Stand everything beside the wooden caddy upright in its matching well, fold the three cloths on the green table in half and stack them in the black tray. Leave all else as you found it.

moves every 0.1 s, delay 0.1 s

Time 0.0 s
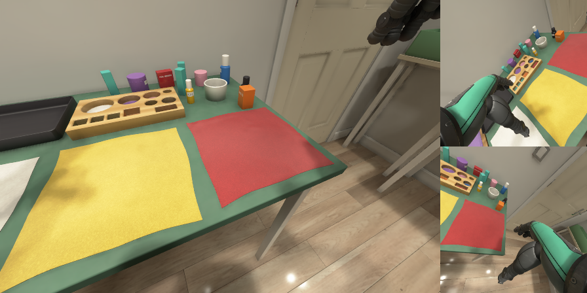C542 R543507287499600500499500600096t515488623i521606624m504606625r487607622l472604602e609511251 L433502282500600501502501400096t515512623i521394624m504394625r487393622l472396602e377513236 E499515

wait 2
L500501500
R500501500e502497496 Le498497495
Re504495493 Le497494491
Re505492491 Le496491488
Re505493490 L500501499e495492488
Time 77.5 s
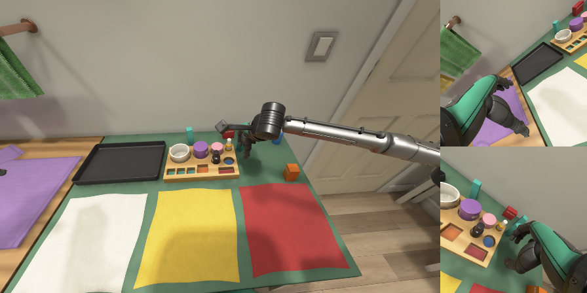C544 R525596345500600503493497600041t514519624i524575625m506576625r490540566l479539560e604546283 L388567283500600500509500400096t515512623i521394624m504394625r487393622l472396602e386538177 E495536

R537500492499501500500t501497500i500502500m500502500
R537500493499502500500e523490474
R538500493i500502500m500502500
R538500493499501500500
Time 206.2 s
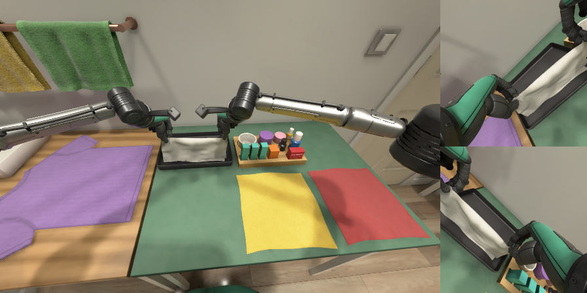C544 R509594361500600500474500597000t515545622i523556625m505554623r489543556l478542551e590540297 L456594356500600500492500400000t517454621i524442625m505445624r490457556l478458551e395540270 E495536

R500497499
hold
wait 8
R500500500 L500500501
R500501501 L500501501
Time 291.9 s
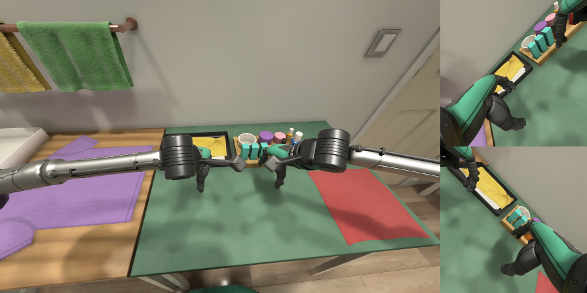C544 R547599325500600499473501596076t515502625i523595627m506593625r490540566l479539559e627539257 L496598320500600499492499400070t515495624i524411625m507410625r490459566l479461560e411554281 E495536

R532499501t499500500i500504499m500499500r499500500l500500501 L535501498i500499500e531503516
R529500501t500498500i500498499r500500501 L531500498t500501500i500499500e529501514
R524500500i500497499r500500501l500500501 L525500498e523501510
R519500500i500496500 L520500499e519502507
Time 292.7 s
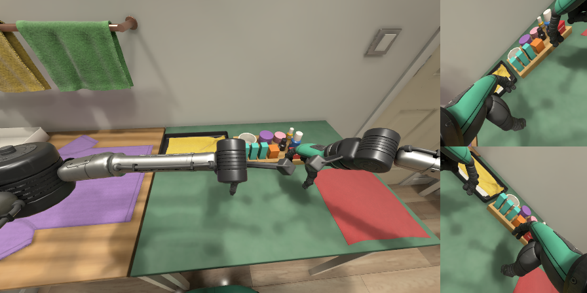C544 R565599325500600499473501596068t515507625i523592626m506589625r490540565l479539559e631535243 L514599319499600499492499400072t515496624i524410625m507410625r490459566l479461560e427555288 E495536

Rm500502500r500500501l500500501
Rr500500501
hold
B500498500
B500493500
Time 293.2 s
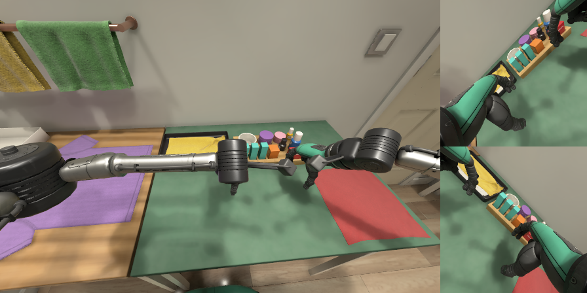C544 R565599325501600499473501596073t515503625i523591626m506591625r490540566l478539560e631535243 L514599319500600499492499400072t515496624i524410625m507410625r490459566l479461560e427555288 E495536

B499485500
B499477500
B498469500
B498462500
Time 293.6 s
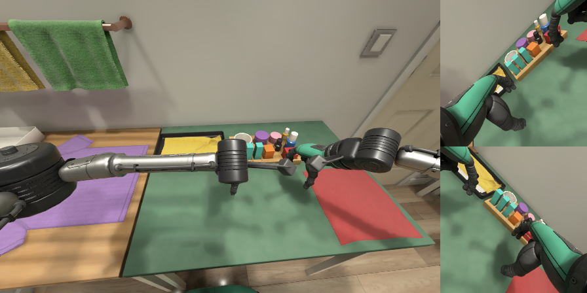C544 R563600326501600499473501596073t515503625i523591626m506591625r490540566l478539560e629536245 L513600320500600499492499400072t515496624i524410625m507410625r490459566l479461560e425556288 E495536

B497455500
B498450500
B497446500
B497443500
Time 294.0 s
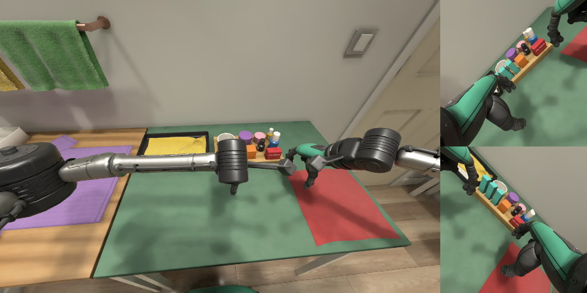C544 R565598325501600499474501597073t515503625i523591626m506591625r490540566l478539560e628534243 L515598320500600499491499400072t515496624i524410625m507410625r490459566l479461560e425554290 E495536

B497440499
R501499499 B497439499
B497440500
B497442500
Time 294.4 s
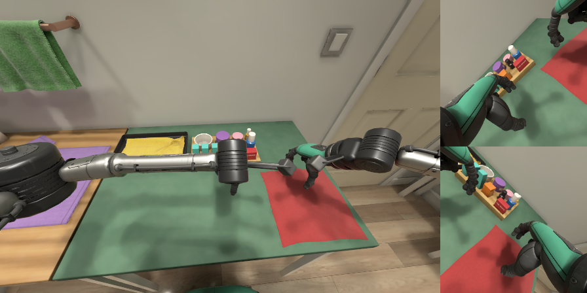C544 R564600323501600499474501596073t515503625i523591626m506591625r490540566l478539560e626536242 L513600318500600499491499400072t515496624i524410625m507410625r490459566l479461560e423556287 E495536

B497446500
B497450500
B498455500
B498461500
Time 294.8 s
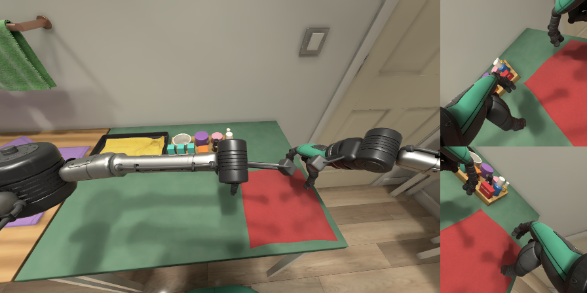C545 R564599323500600499473501596073t515503625i523591626m506591625r490540566l478539560e627536242 L513599317499600499492499400072t515496624i524410625m507410625r490459566l479461560e423555286 E495536

B498468500
B498476500
B499484500
hold
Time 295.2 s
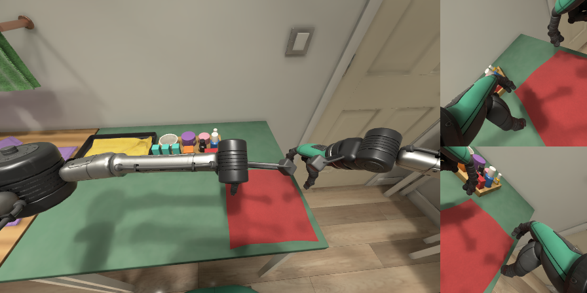C545 R563601323500600499473501596073t515503625i523591626m506591625r490540566l478539560e628537242 L513600318499600499492499400072t515496624i524410625m507410625r490459566l479461560e424556286 E495536

hold
hold
hold
hold
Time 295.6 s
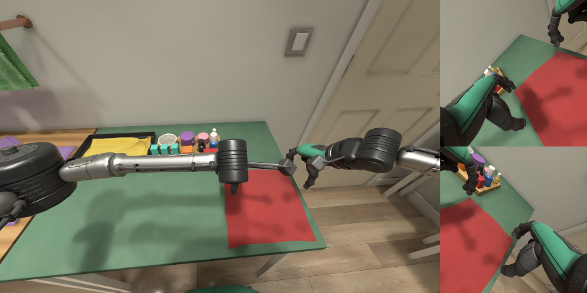C545 R563600323501600499473501596073t515503625i523591626m506591625r490540566l478539560e629537242 L512600318500600499492499400072t515496624i524410625m507410625r490459566l479461560e425556286 E495536

hold
hold
hold
R499501499 L499501499
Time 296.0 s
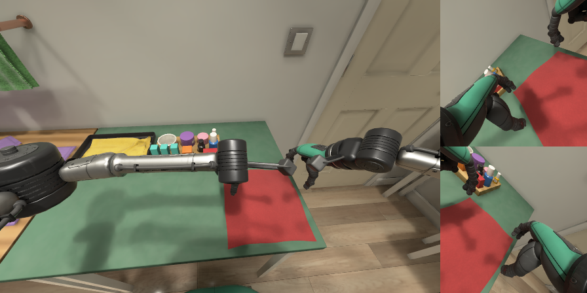C545 R562600323501600499473501596073t515503625i523591626m506591625r490540566l478539560e629537242 L512600318500600499492499400072t515496624i524410625m507410625r490459566l479461560e424556286 E495536

R500502498 L500502499
R500505497 L500505497
R500507496 L500507496
R499510494 L499510495
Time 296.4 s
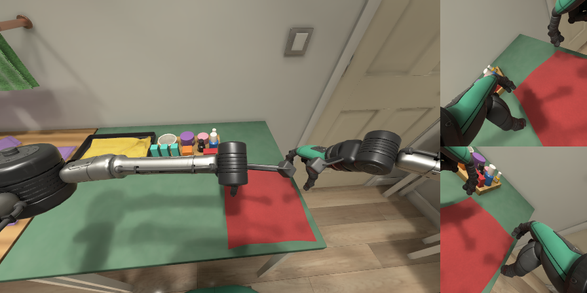C545 R563602322501600499473501596073t515503625i523591626m506591625r490540566l478539560e629537242 L512602317500600499492499400072t515496624i524410625m507410625r490459566l479461560e425557286 E495536

R499511492 L499512494
R499513492 L500514493501500500500
R500514491 L500514493
R500515492501500500500 L500514493
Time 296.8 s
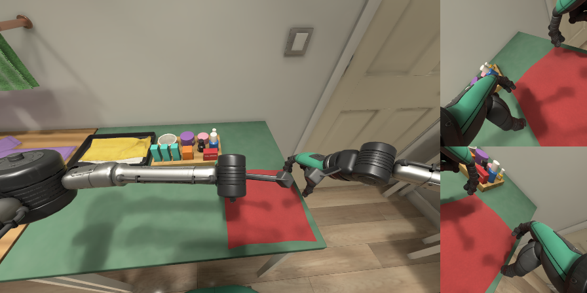C545 R562607320501600499473501596073t515503625i523591626m506591625r490540566l478539560e629537241 L512607315500600500492500400072t515496624i524410625m507410625r490459566l479461560e424559285 E495536

R500514492 L499515493
R499515492 L499515493
R499515492 L499515494
R499515494500500501500 L500515496e499504498
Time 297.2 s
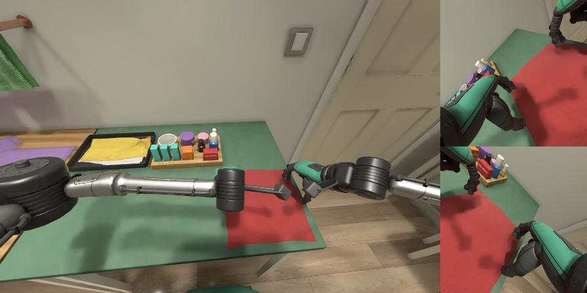C545 R562613316501600500473500596073t515503625i523591626m506591625r490540566l478539560e629537240 L512613312500600500492500400072t515496624i524410625m507410625r490459566l479461560e424562283 E495536

R499515496 L500514497e500503499
R500513498 L500512498
R500510498 L500510499
R500506499 L500506500
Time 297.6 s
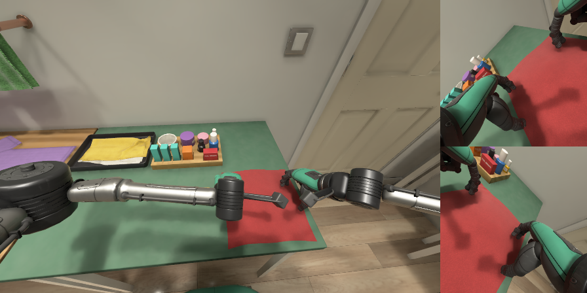C545 R562618315500600500472500596073t515503625i523591626m506591625r490540566l478539560e629538241 L512618311500600500493500400072t515496624i524410625m507410625r490459566l479461560e424564283 E495536

R500504499 L500504499
R500502500
hold
hold
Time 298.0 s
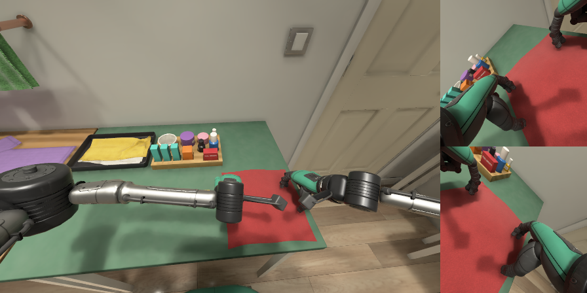C545 R562620315500600500472500596073t515503625i523591626m506591625r490540566l478539560e629539241 L512620311500600500493500400072t515496624i524410625m507410625r490459566l479461560e424565282 E495536

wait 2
R500500500 L500501500
R500502500 L500502500
R500504500 L500504500
R500504500 L500504500
R500503500 L500504500
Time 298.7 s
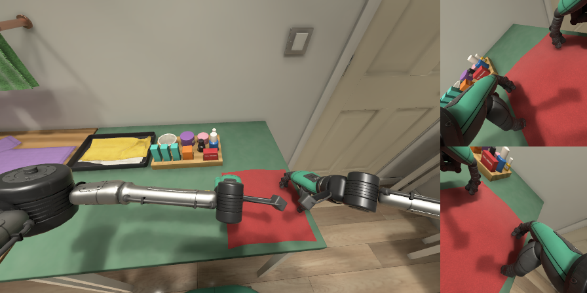C545 R562621315500600500472500596073t515503625i523591626m506591625r490540566l478539560e629539242 L512620311500600500493500400072t515496624i524410625m507410625r490459566l479461560e424566282 E495536

R500503500 L500503500
R500504500 L500504500
R500504500 L500505499m499499500
R500505499 L500504499500500500500
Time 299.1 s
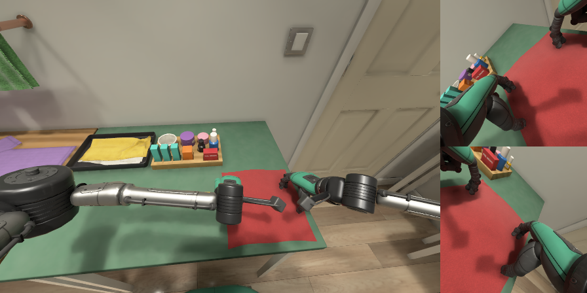C545 R562622315500600500472500596073t515503625i523591626m506590625r490540566l478539560e629539242 L512622311500600501493501400072t515497624i524410625m507410625r490459566l479461560e424566282 E495536

hold
Lm500499501
Rm501501501 Lt501501501
R500503500t500501500
Lt502502501
L499504500t502502500
Rt501501500
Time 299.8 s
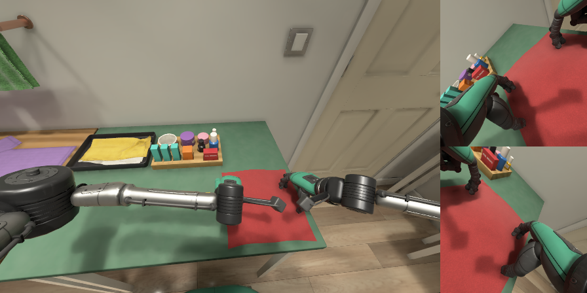C544 R561625315500600501473499596073t515502624i523591626m506590625r490540566l478539560e627542242 L510624311500600501492501400071t514496625i524410625m506410625r490459566l479461560e423569283 E495536

Lt501500500i500501500m500501500
Rm501502501 Lt501495500i500504500m500504500r500500498l500500498
R500504499499500500500 Lt501492500i500505500m500505500r500500497
Lt501494500l501500497
Lt501495500r500500497
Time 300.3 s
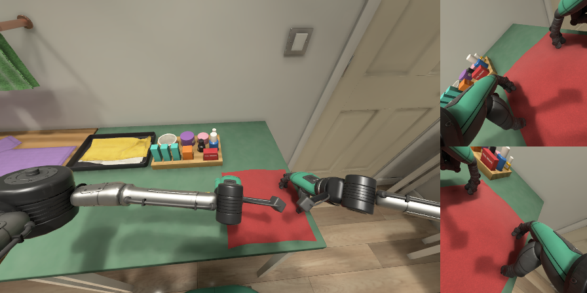C544 R561625315500600501473499596073t515502624i523591626m507590625r490540566l478539560e627542242 L510624311500600501492501400068t515495625i524414625m507410625r490459563l479461558e423569283 E495536

Rm500502501 Lt501497500r500500497l500500498
R500503500 Lt501498500r500499498
R500503500499500500500 Lt500499500i500499500m500504500
R500504500 Lr500500501l500500501
R500504499500500500500t500503500i500498500m500500501 Lr500500502
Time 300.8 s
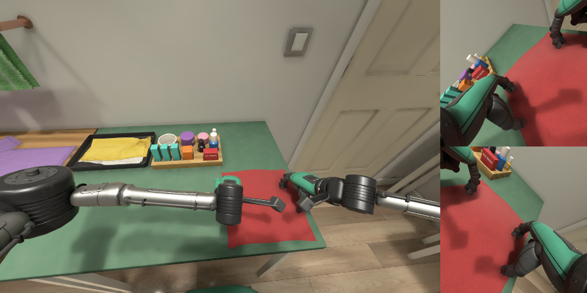C544 R561625315500600501473499596073t515502624i523591626m506590625r490540566l478539560e627542242 L510624311500600501492501400068t515496624i524414625m507411625r490459561l479461555e423569283 E495536

R500504500t500506500m500498500 Lm500503500l500500502
Rt500514500i500494500m500493499r500500498l501500498 L499504500t500498500m500502500r500501504l500500503
R501503502t501525499i500490500m500487498r500500497 L499504501t501494500i500503500m500503500
R501503502t502534497i499486500m500484498l501501497 Lt501487500i499506500m499506500r499500500l501500500
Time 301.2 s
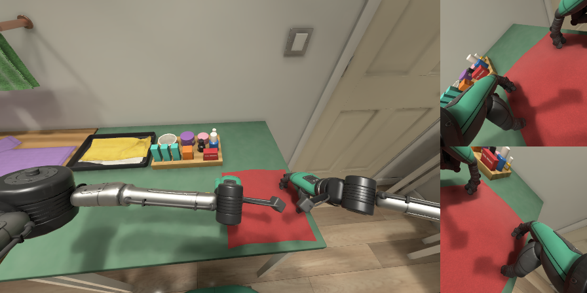C544 R561625315500600502473499596071t515503624i523588626m506590625r490540566l478539559e627542242 L510624311500600501492501400069t515496624i524414625m507411625r490459563l478461558e423569283 E495536

R501503503t502533495i499487499m500486498r500500497 L499504502t501477498i499511499m499512499r500500497l501500497
Rt502523496i500489499m500491499r500500497l501500497 Lt502468496i499515499m499516498
R501503502t500506499i500490499m500493500r500500497l500500498 L499504503t502470495i499515498m500515497r500500497
R502503501t498481503i501500500m500506502r500501503l500500503 Lt502480496m500509499l500500498
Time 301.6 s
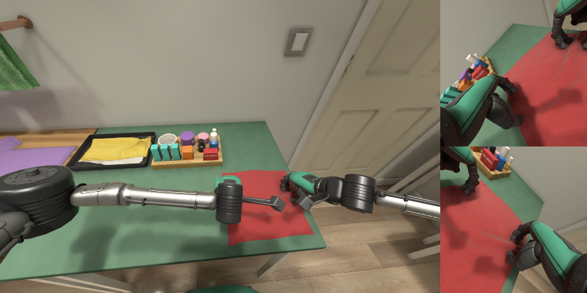C544 R561625316500600501473499596024t517535621i523577625m506572623r490540562l479540556e627542242 L510624312500600501492501400046t515482624i523421625m506421624r490460562l479461556e423569283 E495536

R502503501t498477503i501506500m500512502 L498503500t500499500i499506499m500502500r500500499l501500500
Rt499487502i500501500m500505501l500500503 L498503499t499513503i500501500m500497502r500500502l500500502
Rt500488502i500505501m500504501r500500502l500500502 L498503500t498521504i500495501m500492502r500501503l500500502
R501503501i499502501m500500501 Lt499514503i500499501m500496502r500500502l500500502
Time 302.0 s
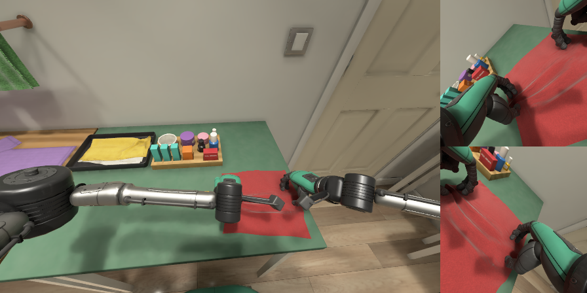C545 R562622317500600502473498596040t515522623i524577625m506578625r490541565l479540559e629540243 L512622312500600501492502400026t516468622i523426624m506428623r490460561l479461556e424566282 E495536

Rt500490502r500499501 L498503501t499513502i500497501m500496501r500500502l500500502
R502504501i500499500m500498500 Lt499510501i500499501m500499501r500500502
Rt499492501i500498500 L498504501t499510501i500498501l500500502
R502504500t499497500i500496499m500497500 L498504501t499505501i500501500m500502501r500500502
